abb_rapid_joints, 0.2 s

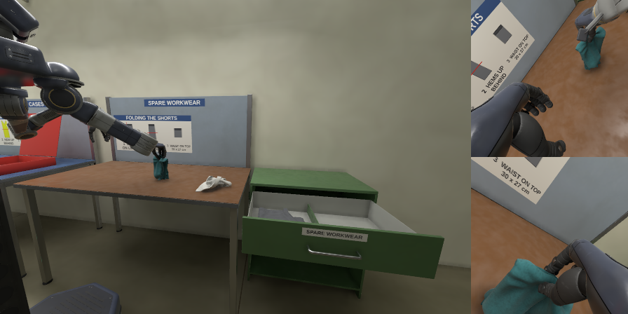R joints 27 56 -83 82 4 -65 69, 637 -92 968, 32 -3 -95, 94 -9 32, 4, tips 16 33 125, 22 52 126, 9 53 127, -12 47 121, -28 49 109. L joints 62 67 -71 126 57 -89 37, 425 183 1092, 0 0 -100, -96 26 0, 58, tips 15 -10 124, 21 -83 125, 4 -83 125, -13 -83 122, -28 -86 110. Torso joints 659. Base. Camera -301 -1017 1199, 92 35 -18, 36 -93 1
T_ROB_R: MoveAbsJ [26.8,55.9,-82.8,82.3,4.5,-65.2,69.2], vmax, fine, tool0;
T_ROB_R: g_MoveTo 4.5;
T_ROB_R: Set_thumb [16.0,32.9,125.3];
T_ROB_R: Set_index [22.0,52.0,126.2];
T_ROB_R: Set_middle [9.0,52.6,126.5];
T_ROB_R: Set_ring [-12.5,47.2,121.5];
T_ROB_R: Set_little [-28.0,48.6,109.4];
T_ROB_L: MoveAbsJ [61.7,67.3,-71.2,125.8,56.7,-89.0,36.7], vmax, fine, tool0;
T_ROB_L: g_MoveTo 58.0;
T_ROB_L: Set_thumb [15.0,-10.2,124.3];
T_ROB_L: Set_index [20.9,-83.1,125.5];
T_ROB_L: Set_middle [4.0,-83.3,125.1];
T_ROB_L: Set_ring [-12.6,-83.5,121.7];
T_ROB_L: Set_little [-27.6,-85.7,109.6];
Set_torso [659.3];
Set_base [0.0,0.0,0.0];

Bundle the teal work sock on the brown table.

T_ROB_R: MoveAbsJ [28.6,54.1,-85.2,84.4,1.1,-65.1,71.6], vmax, fine, tool0;
T_ROB_R: g_MoveTo 0.0;
T_ROB_R: Set_thumb [19.7,74.6,104.4];
T_ROB_R: Set_index [18.2,27.1,113.8];
T_ROB_R: Set_middle [5.1,39.0,118.9];
T_ROB_R: Set_ring [-12.4,46.6,121.2];
T_ROB_R: Set_little [-27.9,49.4,109.4];
T_ROB_L: MoveAbsJ [61.7,67.3,-71.1,125.8,56.8,-89.0,36.7], vmax, fine, tool0;
T_ROB_L: g_MoveTo 58.2;
T_ROB_L: Set_thumb [15.0,-9.9,124.1];
T_ROB_L: Set_index [21.1,-83.7,125.5];
T_ROB_L: Set_middle [3.8,-83.7,125.1];
T_ROB_L: Set_ring [-12.0,-83.6,122.0];
T_ROB_L: Set_little [-27.5,-85.6,109.6];
Set_base [0.1,-0.1,0.0];
